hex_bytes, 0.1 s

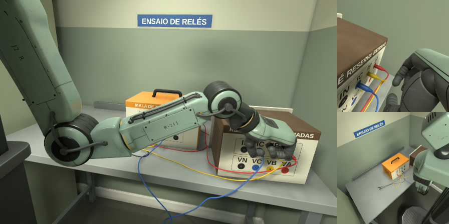R 299 276 482, 26 92 28, 97 -24 -10, 8, tips 22 37 129, 24 76 131, 8 52 89, -14 48 79. Base. Camera 1271, 1 31 95, 100 -4 0

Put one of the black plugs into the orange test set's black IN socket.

8277627DC82B7CA82EE768077D68087FA820801800800800800800800800800800
